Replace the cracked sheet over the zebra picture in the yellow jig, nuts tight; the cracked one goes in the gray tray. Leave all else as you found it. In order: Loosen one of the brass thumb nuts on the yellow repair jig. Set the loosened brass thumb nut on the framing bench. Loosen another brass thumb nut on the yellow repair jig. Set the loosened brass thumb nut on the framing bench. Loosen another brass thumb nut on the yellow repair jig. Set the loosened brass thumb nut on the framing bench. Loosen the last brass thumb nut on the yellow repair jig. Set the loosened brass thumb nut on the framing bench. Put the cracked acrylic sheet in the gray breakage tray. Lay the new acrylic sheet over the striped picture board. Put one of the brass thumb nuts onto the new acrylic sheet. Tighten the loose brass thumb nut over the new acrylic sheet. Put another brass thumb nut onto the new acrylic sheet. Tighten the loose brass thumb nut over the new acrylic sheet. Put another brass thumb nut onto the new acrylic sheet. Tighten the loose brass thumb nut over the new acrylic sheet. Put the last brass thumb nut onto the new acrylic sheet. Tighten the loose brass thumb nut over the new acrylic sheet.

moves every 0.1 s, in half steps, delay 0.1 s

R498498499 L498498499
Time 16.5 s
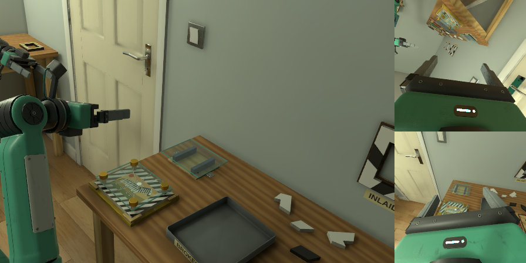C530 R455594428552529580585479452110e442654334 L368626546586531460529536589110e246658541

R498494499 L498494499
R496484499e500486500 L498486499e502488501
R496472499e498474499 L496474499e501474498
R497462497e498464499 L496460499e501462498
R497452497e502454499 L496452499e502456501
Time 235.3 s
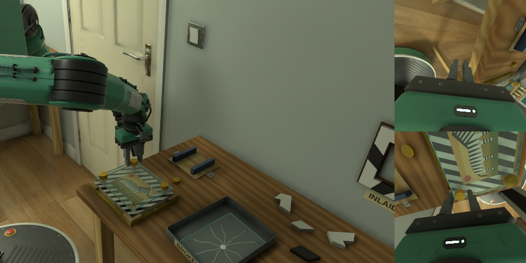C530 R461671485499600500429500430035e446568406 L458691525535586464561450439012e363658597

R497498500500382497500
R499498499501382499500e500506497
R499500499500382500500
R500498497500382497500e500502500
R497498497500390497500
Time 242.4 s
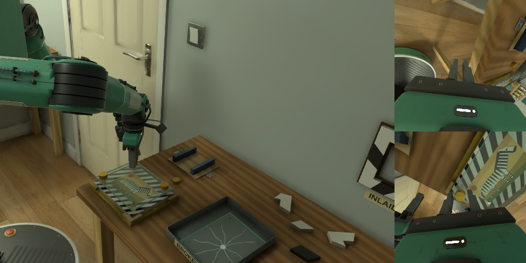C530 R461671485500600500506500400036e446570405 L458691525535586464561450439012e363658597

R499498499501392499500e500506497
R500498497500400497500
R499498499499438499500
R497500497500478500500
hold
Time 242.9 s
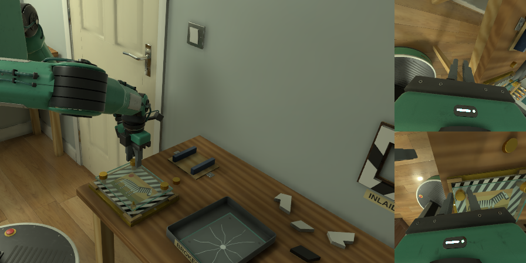C530 R461671485500600500575500434036e446571405 L458691525535586464561450439012e363658597

hold
R496498498500550500464e500496503
R497498500500600500500
R497498500500616503500e500496503
R497498500500618503500
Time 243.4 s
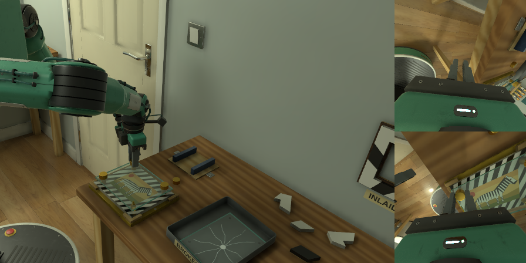C530 R461671485500600500537500407024e446571405 L458691525535586464561450439012e363659597

R497498500500618500500e500496503
R497498500500618500500e500492503
R497498500501618501500
R497498500501620501500e500498500
R496498498500620503500e500496503
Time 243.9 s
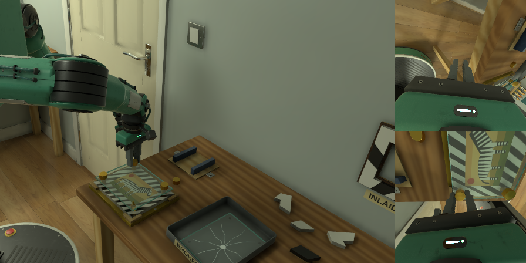C530 R461671485501600500433501426024e446569406 L458691525535586464561450439012e363658597

R496498498500618503500
R496498498500618503500e500496503
R496498498500618503500
R496498498501618504500e500494506
R496498498503618503500
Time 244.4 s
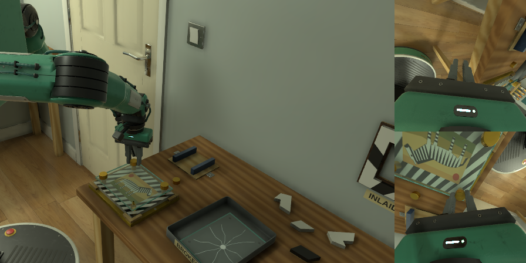C530 R461671485501600500404501529024e446567407 L458691525535586464561450439012e363658597

R496498498501618501500
R494498497500620503500e500494506
R493498498501618504500
R494498500503618503500e500494506
R494498500503618503500
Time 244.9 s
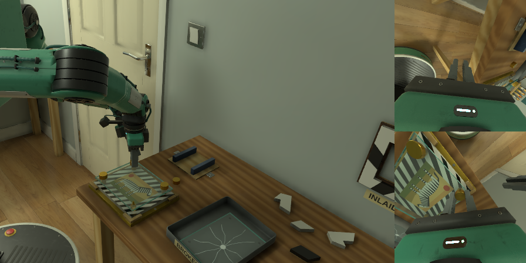C530 R461671485500600500485501599024e446565409 L458691525535586464561450439012e363659597

R494498500501618501500e500494506
R494498500501618501500e500490508
R494498500501620501500
R494498500501618501500e498486510
R494498500503610503500
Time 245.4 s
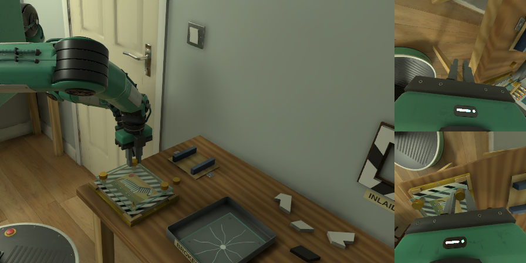C530 R461671485501600499582500557024e446561411 L458691525535586464561450439012e363658597

R494498500501568501500
R496498501501524501500
hold
hold
R496498501500450500512e502510496
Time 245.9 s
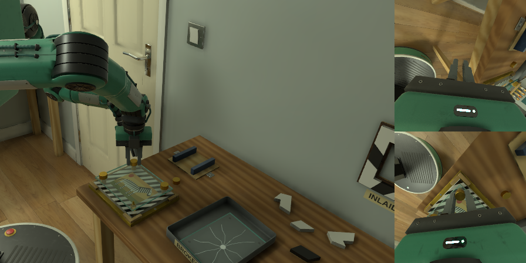C530 R461671485500600500598500518024e445559412 L458691525535586464561450439012e363658597

R496498501500400500500e502514490
R499498499501384499500
R499498499501384499500e502520487
R497500497500384500500e502514496
R499498499499382499500
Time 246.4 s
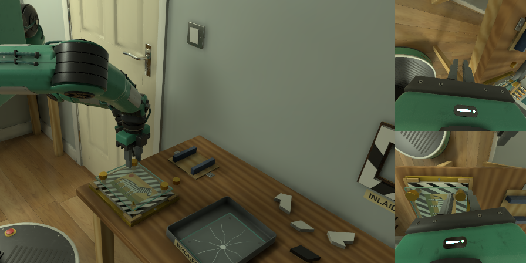C530 R461671485500600500546500589036e446562410 L458691525535586464561450439012e363658597

R499498499500384497500e502516493
R497498497501384499500
R499498499501382499500e500512492
R497498500499384499500
R497498500499384499500e500508497
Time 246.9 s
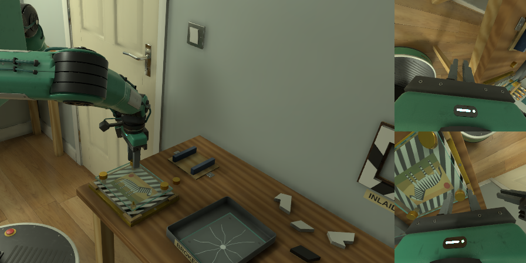C530 R461671485500600501441500580036e446566408 L458691525535586464561450439012e363658597

R497498497500384497500
R497498497500384497500e500510492
R499498499500384500500e501508501
R499498499500384500500
R497500500500382497500e500510497
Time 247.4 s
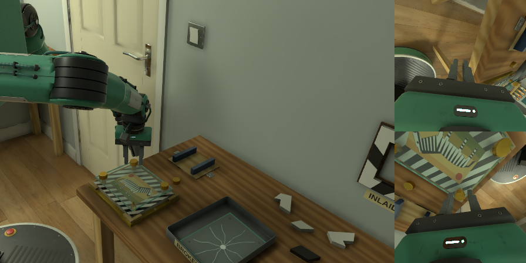C530 R461671485499600500401500483036e446568407 L458691525535586464561450439012e363658597

R497500497500382497500
R497498497500384497500e500506497
R499498499501384499500
R499498499501384499500e500504497
R499498499500384497500
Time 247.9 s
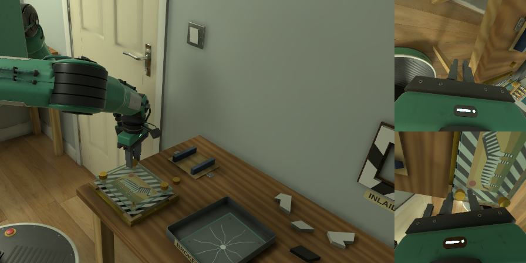C530 R461671485500600501471500404036e446570405 L458691525535586464561450439012e363658597

R499498499500392497500e500504500
R499498499500432500500
R499498499500476500500
hold
hold
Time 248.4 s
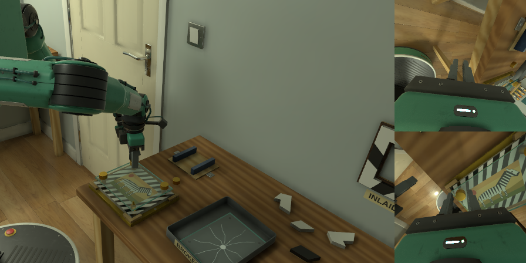C530 R461671485500600500534500406036e446570405 L458691525535586464561450439012e363658597

R497498497500550500464
R499498499500600500500e500496503
R499498499501616501500
R497498500501618501500e500496503
R497498500500618503500
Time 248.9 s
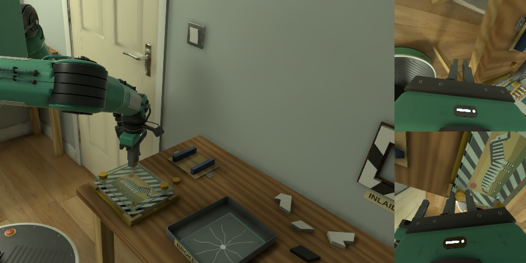C530 R461671485500600500464500407024e446570405 L458691525535586464561450439012e363659597

R497498500500618503500e501500507
R497498500501618501500
R497498500501618501500e500496503
R496498498500618503500
R496498498500614503500e500494506
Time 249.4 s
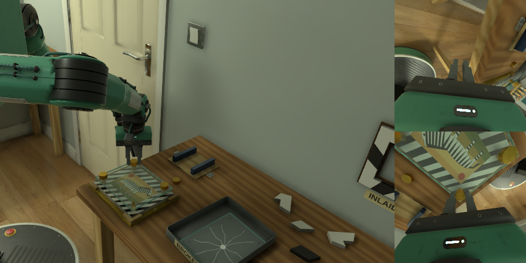C530 R461671485501600500400501491024e446568406 L458691525535586464561450439012e362658597

R496498498500598503500
R496498498500580503500
R496498498501570501500e500496503
R496498498501568501500
R494498500503568503500
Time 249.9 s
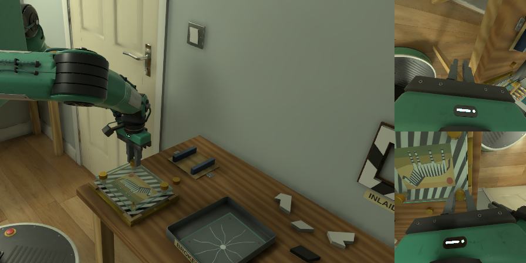C530 R461671485501600500426501567024e446566408 L458691525535586464561450439012e363658597

R494498500503570503500e500500500
R494498500501570501500
R494498500501568501500
R494498500503568503500e500498503
R494498500503570503500
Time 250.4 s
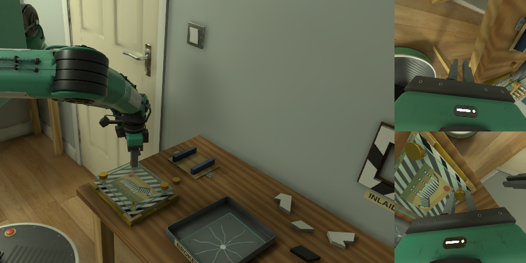C530 R461671485501600500482500598024e446565408 L458691525535586464561450439012e363658597

R499498499500498500500
hold
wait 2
R499498499
hold
R499498499501518499500
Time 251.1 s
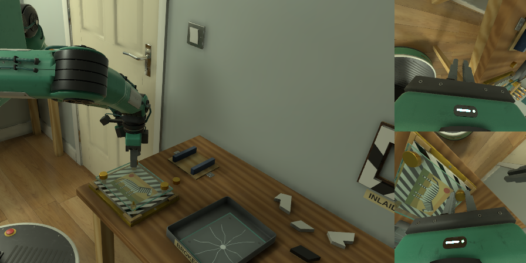C530 R461671485500600500488500599024e446565408 L458691525535586464561450439012e363659597

R499498499500548500500e500494506
R499498499500560500500
R499498499500558500500
R497498497500542500500
hold
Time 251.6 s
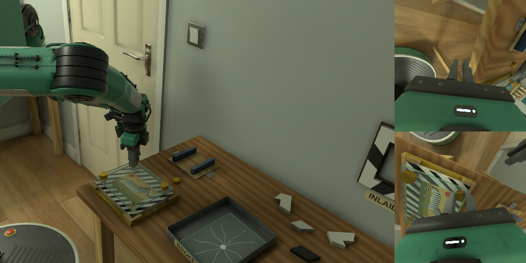C530 R461671485501600499526500597024e446564409 L458691525535586464561450439012e363658597

hold
R497498497500504500514
hold
hold
R499498499
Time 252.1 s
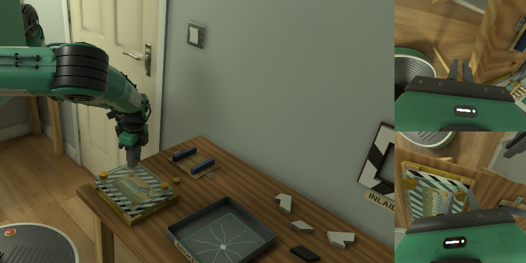C530 R461671485501600499534501594038e446564409 L458691525535586464561450439012e363658597

hold
R499484499501498499500
R499464499501496499500e496474496
R507456496496482493500
R517462495489460486500
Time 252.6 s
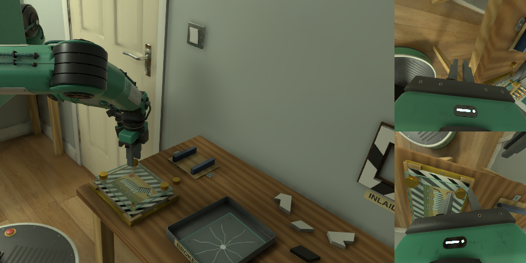C530 R461668485501600500533500594038e445561409 L458691525535586464561450439012e363659597

R528468492484438477500
R538470491478422471500e492456530
R543472490472412471500e491454537
R546476490468410475500e491464534
R547482488465410484500e498492513
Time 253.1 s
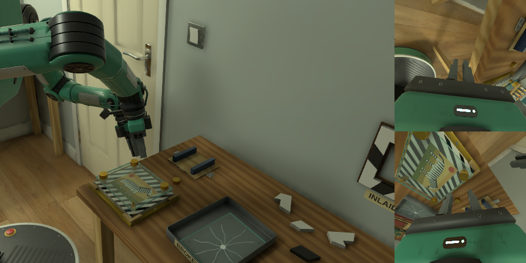C530 R470659483525596491474516595038e443549415 L458691525535586464561450439012e363658597

R548488487461410491500e503508500
R548494487462410500500e506522489
R546500490463410508500e506526483
R544506491467410515500
R541510494473410523500
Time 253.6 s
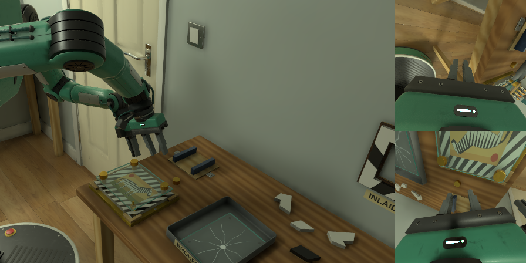C530 R484657481539591488415541533038e444551414 L458691525535586464561450439012e363659597

R538516494478414529500
R533522494486420532500
R530526494492424535500e509584469
R526530495499428537500e509596480
R521536493503438533500e506582500
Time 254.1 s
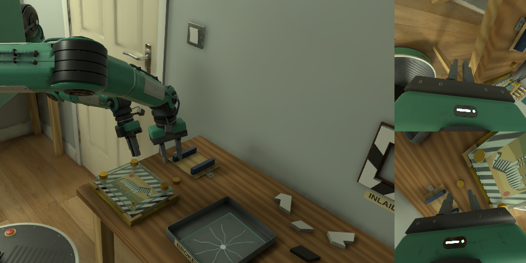C530 R494662480518598495412514455038e446564409 L458691525535586464561450439012e363659597

R513538496504460521500e501556513
R504540499501478510500
R500540500
R499534499
R497518497
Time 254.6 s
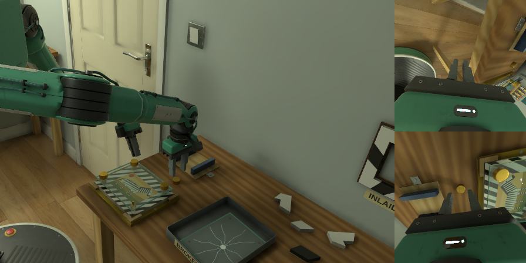C530 R498674479500600500430500429038e446580411 L458691525535586464561450439012e363659597

hold
hold
hold
hold
R497510500
R497522500499500499500
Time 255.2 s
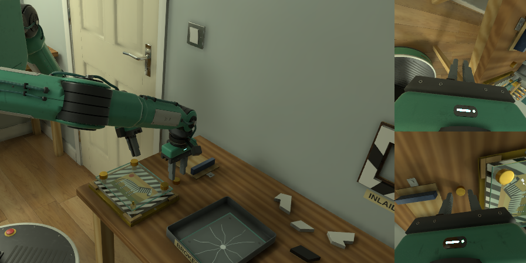C530 R498676479501600500430500429038e446581411 L458691525535586464561450439012e363659597

R497526500
R499520499
R496512498
hold
hold
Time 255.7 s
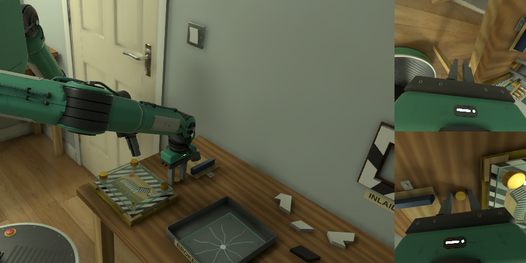C530 R497682479501600499430500429038e446585412 L458691525535586464561450439012e363659597

hold
R499498499500500500462
hold
hold
hold
R499484499
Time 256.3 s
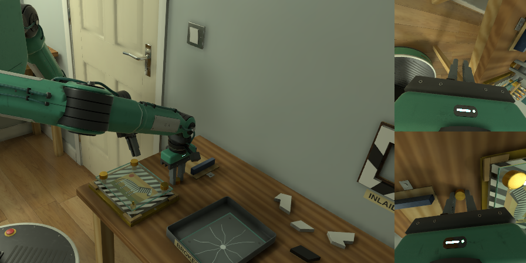C530 R497682479501600499430500429024e446585412 L458691525535586464561450439012e363659597

R497458497e503472497
R497442494500496497500
R495438491500490494500
R489442483499474484500
R485448467495452469500e493436446
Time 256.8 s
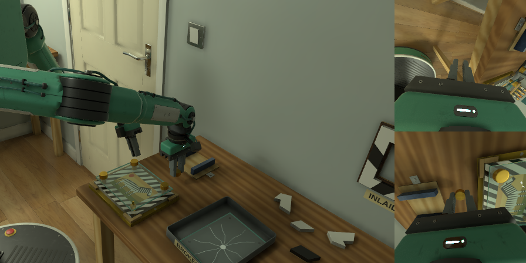C530 R497672479503600499432502426024e446577409 L458691525535586464561450439012e363658597

R476452451490432460500e486424436
R466452438483420456500e478420427
R457458425477414461500e471428423
R443468414471410475500e465458409
R434484408469412496500e461468407
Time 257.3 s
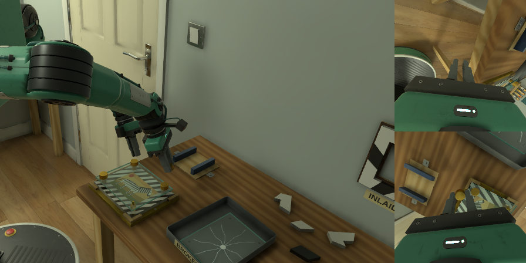C530 R490659464538593501493504400024e441557390 L458691525535586464561450439012e363659597

R432500408470418520500
R434512419474428536500e470488443
R442524433482442545500e478542436
R455530449489456544500e487566449
R470530465495472532500e496550476
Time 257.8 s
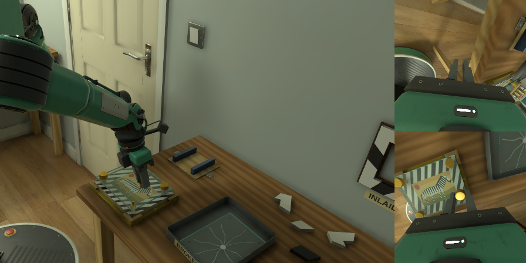C530 R473659442518598502563490423024e432554369 L457691525535586464561450439012e363658597

R481524483498486518500
R489522494498494507500
R496518498499498501500
R499510499
hold
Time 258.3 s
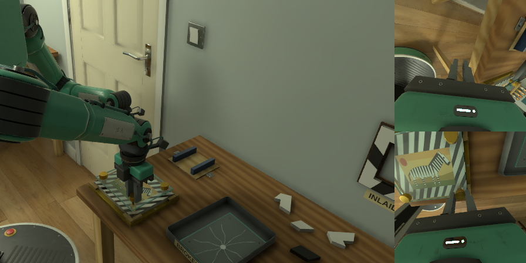C530 R468667437501600500574500433024e432562366 L458691525535586464561450439012e363659597

hold
hold
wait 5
R499498501
hold
R499498501
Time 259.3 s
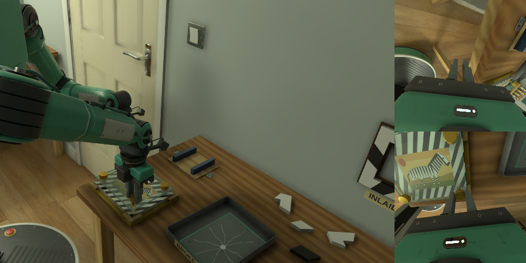C530 R469667437501600500574500433024e432563366 L458691525535586464561450439012e363659597

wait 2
R497500500
R494502500
R493504498
R493504498
R494506500
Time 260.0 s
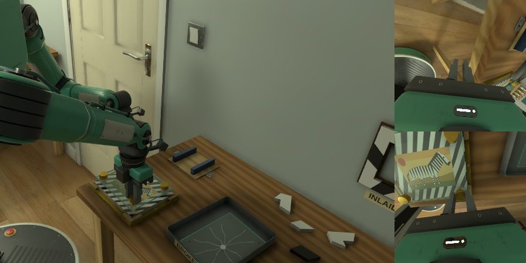C530 R468668437501600500574500433024e432563366 L458691525535586464561450439012e363659597

R497508500
R499510499
R499510499
hold
R497502500500500500500
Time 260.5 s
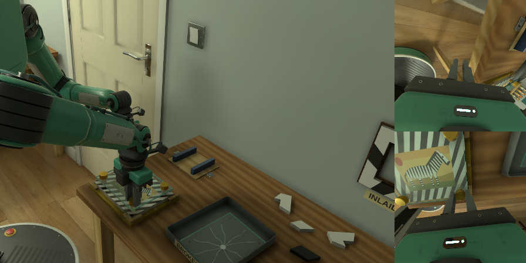C530 R468670437501600500574500433024e432565366 L458691525535586464561450439012e363659597

hold
hold
R499502501500548500500e504502507
R501502501501596501500
R501502501501612501500e504500507
R501502501501614501500
